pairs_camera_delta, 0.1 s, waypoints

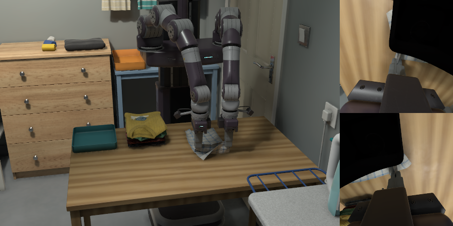R 116 129 1626, -1 91 42, 10 42 -90, 2. L 241 126 1633, 1 92 38, -9 -38 92, 2. Base. Camera 792, -1 -92 -38

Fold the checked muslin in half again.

R: position x=-2 y=-16 z=+2 rotation rx=+0.3 ry=+0.3 rz=+0.0 grip=-2 | L: position x=-1 y=-16 z=+2 rotation rx=+0.3 ry=-0.7 rz=-0.3 grip=+3 | base forward=+0 left=+0 turn_left=+0.0
